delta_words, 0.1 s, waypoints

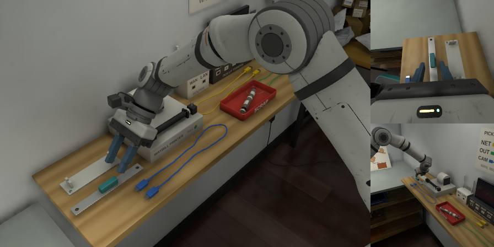R -177 580 553, -46 74 -48, -71 1 70, 38. Camera 1529, -1 64 77, 100 1 0

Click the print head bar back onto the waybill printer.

R left 12 down 15 near 13 tipaway 0
